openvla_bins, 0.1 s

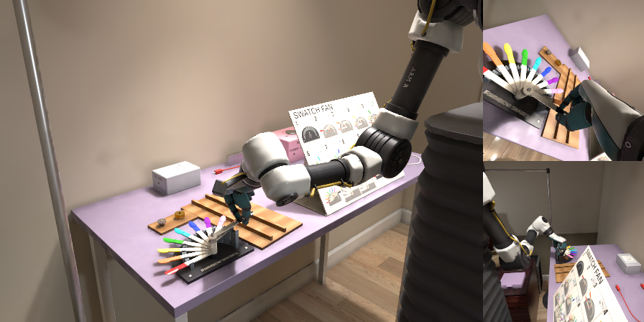R -1 129 907, 17 84 51, -63 -30 71, 2, tips 15 34 124, 16 59 125, 6 44 70, -10 41 63, -21 39 57. Base. Camera 508, -1 -94 -34

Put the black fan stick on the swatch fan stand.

128 128 128 128 128 128 0 128 128 128 128 128 128 128 128 128 128 128 128 128 128 128 128 128 128
